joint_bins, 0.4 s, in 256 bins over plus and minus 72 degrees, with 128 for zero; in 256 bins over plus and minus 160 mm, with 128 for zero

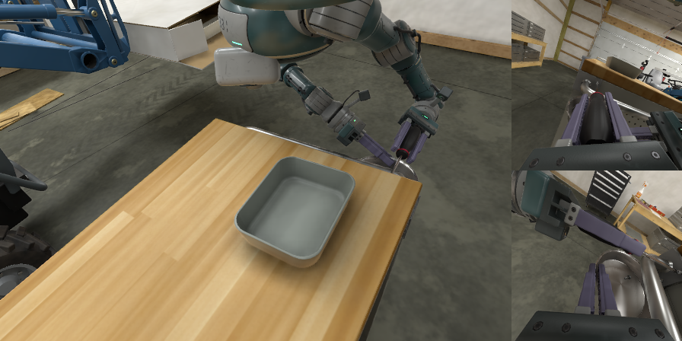R joints -21 -9 -80 81 20 -37 105, -100 270 843, -28 82 -50, 80 49 35, 5. L joints -60 -13 45 44 -10 107 -121, -88 309 901, 92 39 1, 34 -80 49, 32. Torso joints 592. Camera 419 609 1395, -30 -66 -69, -84 53 -14

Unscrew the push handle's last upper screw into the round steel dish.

128 128 128 128 128 128 128 1 125 128 120 133 134 124 64 0 129
